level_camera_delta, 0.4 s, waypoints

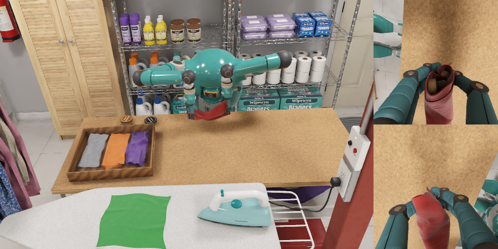R -33 1008 1497, 0 100 0, -18 0 98, 2, tips 0 -16 144, 12 -2 146, -12 7 145. L 167 1008 1542, 0 100 0, 19 0 -98, 7, tips 0 27 145, 12 3 145, -12 2 146. Base. Camera 1102, -3 58 81, 100 5 0

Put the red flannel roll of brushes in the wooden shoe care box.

R500486499500500500498t500505498i500495498m500499500 L500486499500500500498t500499500i500500500m500501500 B500500500
